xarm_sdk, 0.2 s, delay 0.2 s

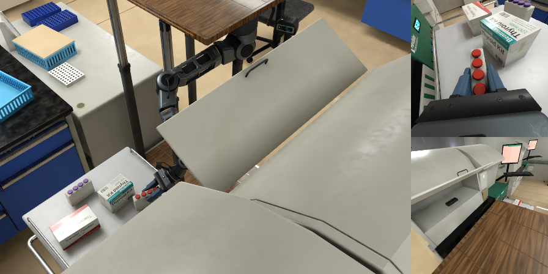R 461 -732 26, -26 -82 -51, -95 31 -1, 36. Camera 1389 -1281 1492, -49 48 -73, 70 71 -1
arm.set_servo_cartesian([461.1, -731.9, 26.2, -179.2, -59.5, -108.5])
arm.set_gripper_position(327)

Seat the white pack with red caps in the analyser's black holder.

arm.set_servo_cartesian([462.0, -729.4, 45.5, -179.0, -59.5, -108.7])
arm.set_gripper_position(8)
